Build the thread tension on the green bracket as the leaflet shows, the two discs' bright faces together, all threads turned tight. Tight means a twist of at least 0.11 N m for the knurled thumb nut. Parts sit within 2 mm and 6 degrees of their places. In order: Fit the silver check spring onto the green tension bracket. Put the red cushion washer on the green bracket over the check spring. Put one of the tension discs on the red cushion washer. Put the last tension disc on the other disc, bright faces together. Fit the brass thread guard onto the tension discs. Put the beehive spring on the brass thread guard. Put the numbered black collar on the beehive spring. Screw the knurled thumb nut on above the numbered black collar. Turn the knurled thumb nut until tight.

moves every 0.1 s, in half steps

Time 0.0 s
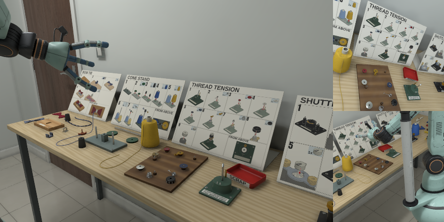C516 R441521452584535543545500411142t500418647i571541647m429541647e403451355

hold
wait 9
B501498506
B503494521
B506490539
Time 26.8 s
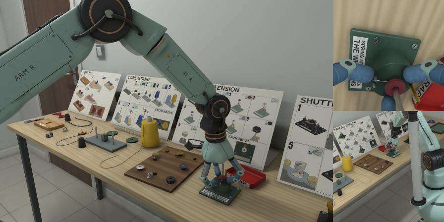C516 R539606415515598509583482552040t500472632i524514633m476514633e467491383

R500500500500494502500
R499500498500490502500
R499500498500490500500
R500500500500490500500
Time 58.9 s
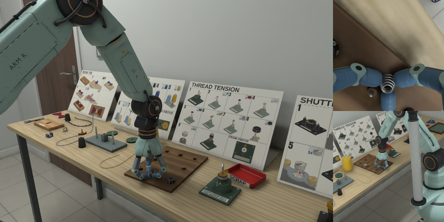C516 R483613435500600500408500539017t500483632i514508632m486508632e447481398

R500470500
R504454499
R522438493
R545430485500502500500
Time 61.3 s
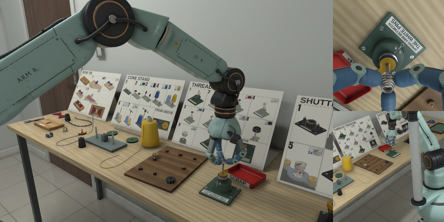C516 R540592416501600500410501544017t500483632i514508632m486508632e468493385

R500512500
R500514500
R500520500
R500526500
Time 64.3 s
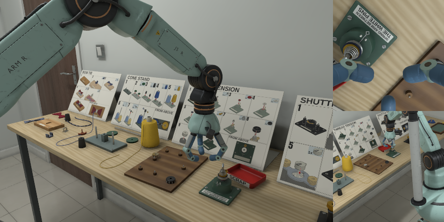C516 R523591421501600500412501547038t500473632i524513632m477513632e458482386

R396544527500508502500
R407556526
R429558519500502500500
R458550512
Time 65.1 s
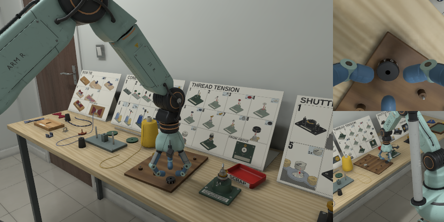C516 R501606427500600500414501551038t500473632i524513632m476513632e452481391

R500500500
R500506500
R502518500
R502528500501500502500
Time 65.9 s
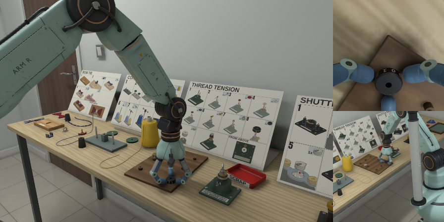C516 R501613427499600500414499551038t500473632i524513632m476513632e455485393

R500504500
Rt500505500i496498500m504498500
Rt500499499
Rt500501498i496498497m503498497
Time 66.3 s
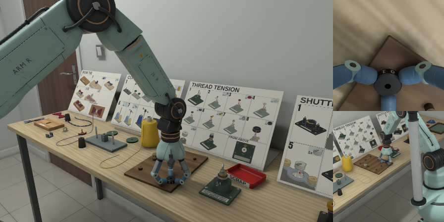C516 R501614427499600500414499551029t500476632i519511633m481511633e455485394

Rt500503498i494496496m506497496
hold
Rm505498498
Rm504498498
hold
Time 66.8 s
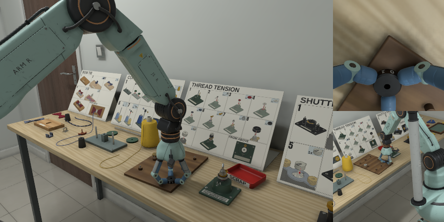C516 R501614427499600500414499551027t500477632i518510632m483510632e456485394

hold
R500492500
R500484500
R500472500
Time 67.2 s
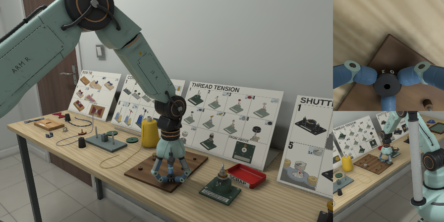C516 R501611427499600500414499551027t500477632i518510632m483510632e455484393

R502458499
R516440496500502500500
R533426492
R555428485500502500500
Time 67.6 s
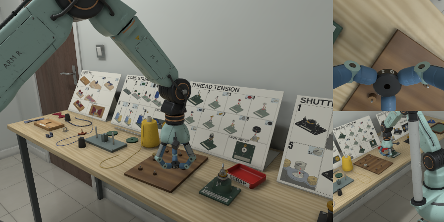C516 R506597426500600501414499552027t500477632i518510632m483510632e452479389

R575436480498504500500
R591446476
R600454472500502500500
R601470470500504500500
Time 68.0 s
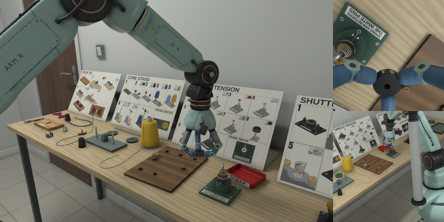C516 R526586420500600500416500554027t500477632i518510632m483510632e457481385

R600480472
R578492478
R553500485500500500500
R527502492
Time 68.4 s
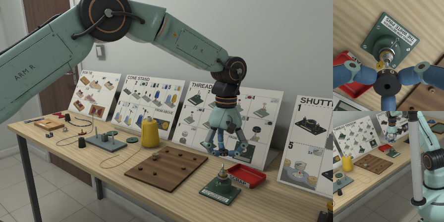C516 R540584416499600500416499554027t500477632i518510632m483510632e466490384

hold
hold
hold
R498512501500500498500
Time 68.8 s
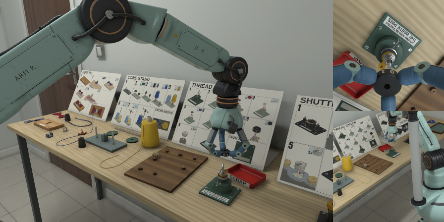C516 R541584416499600500416499555027t500477632i518510632m483510632e467491383

R495524503
R496526501
R498522500t500503498i496496498m503497499
R500520500
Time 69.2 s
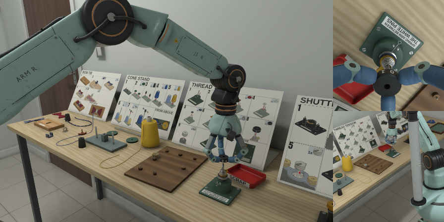C516 R540590416500600500416500555027t500477632i518510632m482510632e467492384

R500516500
R500514500
R500512500
R500512500
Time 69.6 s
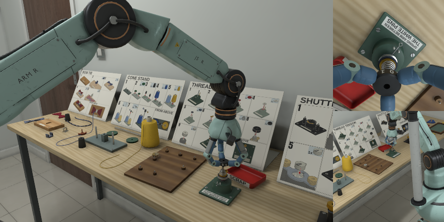C516 R540593416500600500416500555027t500476632i518509632m482509632e468493384

R500512500
R500518500
R500520500
R500516500
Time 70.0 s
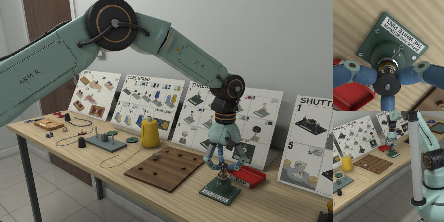C516 R540596416500600500416500555027t500476632i518509632m482509632e469495385

R500512500
hold
hold
hold
Rt500502500i498498499m502499499
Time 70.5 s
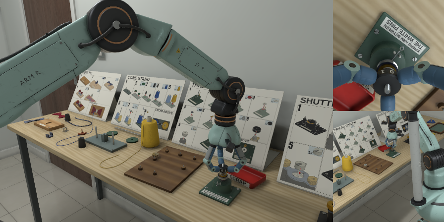C516 R540597416500600500416500555027t500476632i518509632m482509632e469495385

Rt500501500i499500500m501500500
Rt500498500i502501500m498501500
Rt500496500i504502500m496502500
Rt500496500
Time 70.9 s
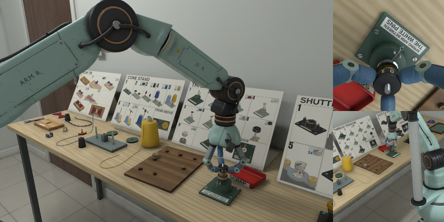C516 R540597416500600500416500555031t500474632i520511633m480510633e469495385

Rt500498500i503502500m496502500
Rt500501500m497502500
Rt500501500
R500494500t500502500i499500500m501500500
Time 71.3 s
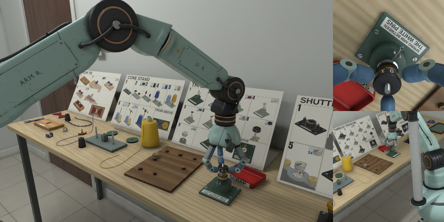C516 R540597416500600500416500555037t500473632i523512633m477513633e469495385

R500484500t500504499i495498498m505498498
R500468502t500501500i499500500m501500500
R495454505t500502500i497499499m503499499
R480454522t500500501i501501501m499501501
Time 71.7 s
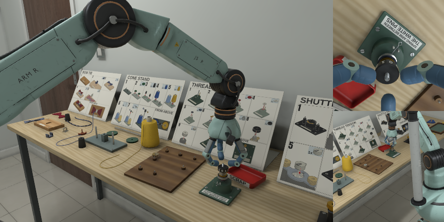C516 R540591416500600500416500555032t500475632i521512632m479512632e467492384

R455470546
R435490568500502500500
R424506580
R419514585
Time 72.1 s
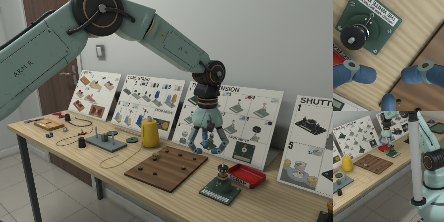C516 R527588429501600500417500555033t500476633i521512633m479512633e460487390

R419516585500502500500
R418518587
R418520587500502502500
R419522585500502502500
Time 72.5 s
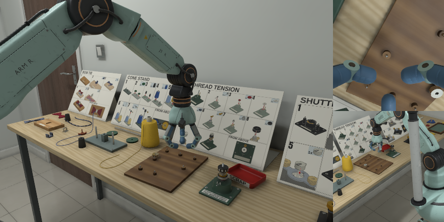C516 R509592448500600500417500556033t500476633i521512633m479512633e453486398

R419524583
R422532581
R429542575502502500500
R444548560
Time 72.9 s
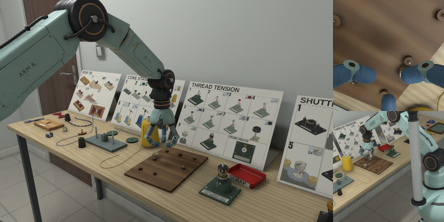C516 R493599466500600500418500557033t500476633i521512633m479512633e447490408

R464546536
R483532518
R494516507
hold
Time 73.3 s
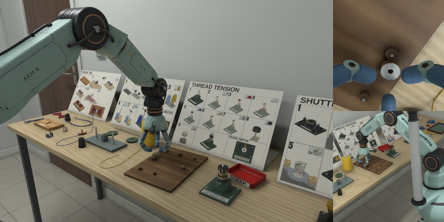C516 R488606471500600500418500558033t500476633i521512633m479512633e446495412

hold
R499510498
R497522495
R497528497
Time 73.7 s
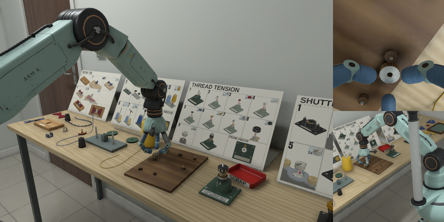C516 R487608471500600500418500558033t500476633i521512633m479512633e446495413

R497526497
R498520500
R500512500t500506500i495497500m505497500
Rt500501499i498499499m501499499
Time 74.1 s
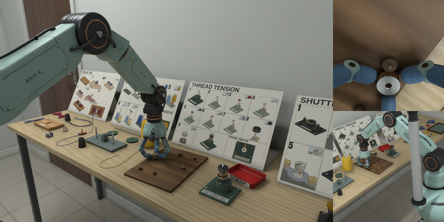C516 R487613470500600500418500558031t500477633i521512633m479512633e447498414

Rt500503498i495497497m504497497
R500502500t500504500i495497500m504498500
Rt500503501i497498501m503498501
Rt500498500i501500500m499501501
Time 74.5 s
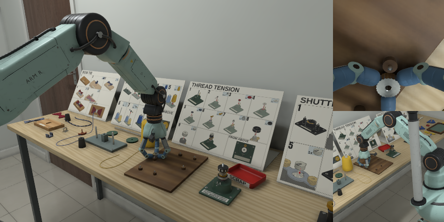C516 R487613470500600500418500558023t500480633i517510633m483510632e447498414

Rt500500498i498499497m502499498
Rt500503497i495497495m505497496
Rt500504498i494496496m506497496
Ri495497498
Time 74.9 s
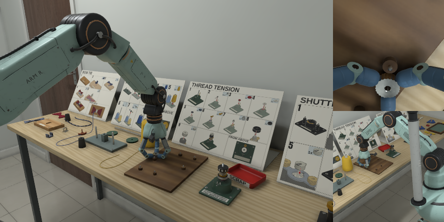C516 R487613470500600500418500558022t500480631i516509631m483509631e447498414

Rt500504499i494497498m506497498
hold
hold
R500492500t500504498
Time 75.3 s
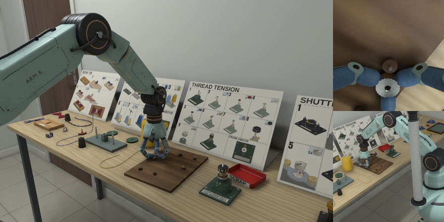C516 R487613470500600500418500558022t500480632i516509631m483509632e447498414

R500482500
R500466498
R503450495500498500500
R522436479500492500500
